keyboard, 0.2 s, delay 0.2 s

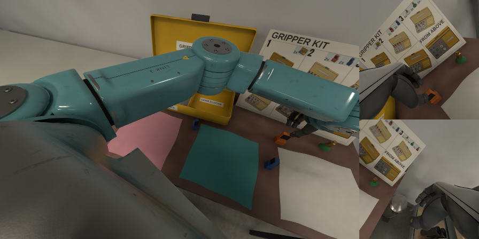R 646 293 47, 0 100 0, 58 0 82, 40, tips 15 19 124, 21 74 125, 4 74 125. L 377 389 239, 0 100 0, -41 0 -91, 25, tips 15 -28 123, 21 -67 124, 4 -69 125. Base. Head 43 54. Camera 476, 0 81 58, 100 0 0

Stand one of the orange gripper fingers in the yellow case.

L> f12 z7
